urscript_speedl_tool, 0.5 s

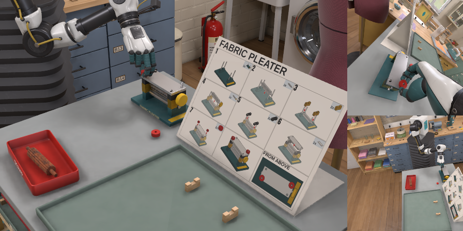R -90 674 1365, 1 100 1, 48 0 -88, 17, tips 15 31 124, 24 64 125, 6 62 125, -10 42 56, -22 41 51. Base. Camera 786, 0 52 85, 100 0 0

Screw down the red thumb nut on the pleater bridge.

speedl(in_tool([0.002, 0.002, 0.000, -0.01, 0.01, 0.99]), a=5)
rq_move(250)
set_thumb([-0.004, -0.019, 0.006])
set_index([0.001, 0.009, 0.004])
set_middle([0.000, 0.010, 0.005])
set_ring([0.000, 0.000, 0.000])
set_little([0.000, 0.000, 0.000])
set_base([0.000, 0.000, 0.000])
